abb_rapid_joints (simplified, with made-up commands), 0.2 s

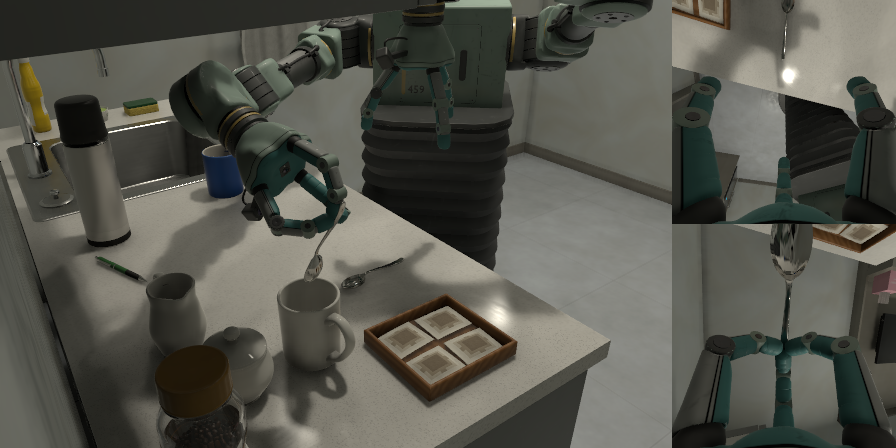R joints 82 19 -50 44 -98 71 49, 770 -71 218, 46 79 -42, -69 61 40, 1, tips 0 -11 132, 8 6 133, -5 2 131. L joints 113 11 -87 90 -109 120 -50, 453 -10 228, 0 0 -100, 0 -100 0, 142, tips 0 82 147, 71 -41 147, -71 -41 147. Torso joints 364. Camera 1312 51 505, -86 -20 -47, -21 98 -3
T_ROB_R: MoveAbsJ [81.8,18.7,-50.1,44.4,-97.8,70.6,48.5], v10, fine, tool0;
T_ROB_R: g_MoveTo 1.0;
T_ROB_R: Set_thumb [0.0,-10.7,132.0];
T_ROB_R: Set_index [8.0,5.6,132.5];
T_ROB_R: Set_middle [-4.8,1.9,130.5];
T_ROB_L: MoveAbsJ [112.7,11.0,-86.7,89.9,-108.8,120.2,-50.0], v10, fine, tool0;
T_ROB_L: g_MoveTo 142.1;
T_ROB_L: Set_thumb [0.0,82.0,146.6];
T_ROB_L: Set_index [71.1,-41.0,146.5];
T_ROB_L: Set_middle [-71.1,-41.1,146.5];
Set_torso [364.0];

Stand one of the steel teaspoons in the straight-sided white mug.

T_ROB_R: MoveAbsJ [81.5,18.9,-50.1,44.9,-97.8,70.4,48.7], v10, fine, tool0;
T_ROB_R: g_MoveTo 0.0;
T_ROB_R: Set_thumb [0.0,-6.9,129.4];
T_ROB_R: Set_index [4.9,1.9,130.1];
T_ROB_R: Set_middle [-2.7,1.0,129.3];
